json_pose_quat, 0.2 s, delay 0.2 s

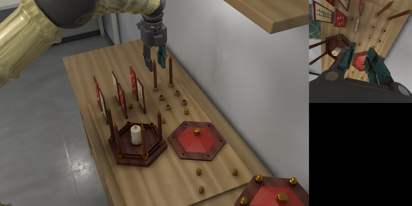R 853 -102 278, -1 -1 -100, 97 -24 -1, 36. Base. Camera 274 -974 974, 41 64 -65, 81 -58 -5
{"arm": {"position": [0.853, -0.102, 0.278], "rotation": [0.001, -0.787, -0.618, 0.007], "gripper": 0.036}, "base": [0.000, 0.000, 0.000]}

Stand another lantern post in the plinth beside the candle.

{"arm": {"position": [0.906, -0.021, 0.262], "rotation": [0.000, -0.787, -0.617, 0.002]}}
